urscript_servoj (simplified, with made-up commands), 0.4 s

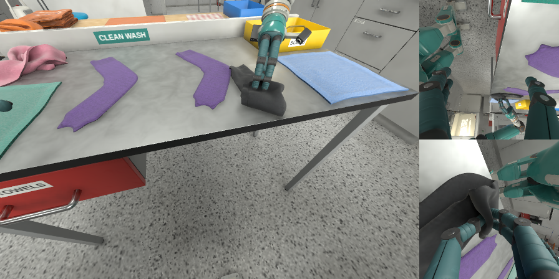R joints 81 31 -100 21 140 -107 -148, 475 -226 845, -61 36 -71, -61 36 71, 3, tips 0 -13 146, 12 7 148, -12 7 148. L joints -59 140 34 109 -12 34 -14, 362 240 902, 0 -58 -81, 100 0 0, 126, tips 0 75 145, 12 -74 147, -12 -74 147. Torso joints 482. Base. Head -15 50. Camera 183 -20 1033, 62 -17 -77, -26 -97 0
right: servoj([1.4215, 0.5377, -1.7532, 0.3622, 2.4423, -1.8604, -2.5759])
right: rq_move(250)
right: set_thumb([0.000, -0.013, 0.146])
right: set_index([0.012, 0.007, 0.148])
right: set_middle([-0.012, 0.007, 0.148])
left: servoj([-1.0349, 2.4356, 0.5997, 1.9025, -0.2170, 0.5849, -0.2371])
left: rq_move(0)
left: set_thumb([0.000, 0.075, 0.145])
left: set_index([0.012, -0.074, 0.147])
left: set_middle([-0.012, -0.074, 0.147])
set_torso([0.482])
set_base([0.000, 0.000, 0.0000])
set_head([-0.2604, 0.8726])

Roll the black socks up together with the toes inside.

right: servoj([1.4549, 0.6264, -1.7562, 0.5505, 2.4176, -1.7442, -2.5063])
right: rq_move(201)
right: set_thumb([0.000, -0.023, 0.146])
right: set_index([0.012, 0.022, 0.146])
right: set_middle([-0.012, 0.022, 0.147])
set_base([0.000, 0.000, 0.0001])
set_head([-0.2604, 0.8711])
